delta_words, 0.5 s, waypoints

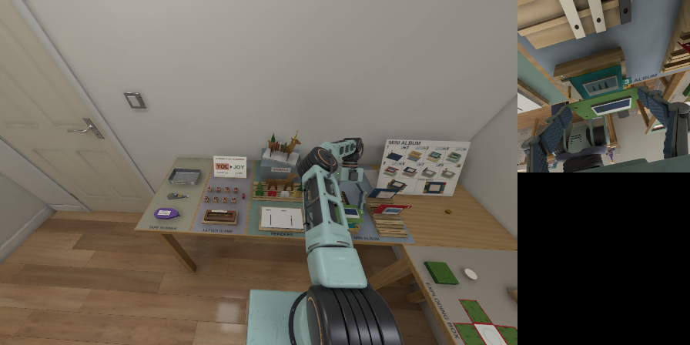R 402 675 454, -3 79 -61, 100 0 -5, 119. Base. Camera 780, 0 71 71, 100 0 0

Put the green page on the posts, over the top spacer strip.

R left 13 down 8 away 5 tipnear 4 tipleft 1 close 8 B500500500
